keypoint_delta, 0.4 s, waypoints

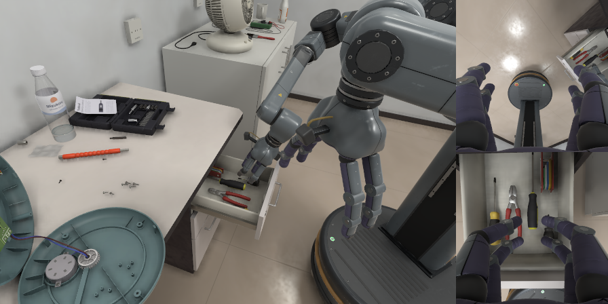R 111 687 735, -37 92 13, 33 0 94, 35, tips 23 -27 175, 22 27 176, -22 27 175, -22 -27 175. L 190 342 331, 0 100 0, -43 0 90, 151, tips 22 88 176, 22 -88 176, -22 -88 176, -22 88 176. Camera 798, 3 63 78, 100 -5 0

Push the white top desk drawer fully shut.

R580455454486494503490493511t500499500i500502501m500501501r500499501 L500500500500499500500500500
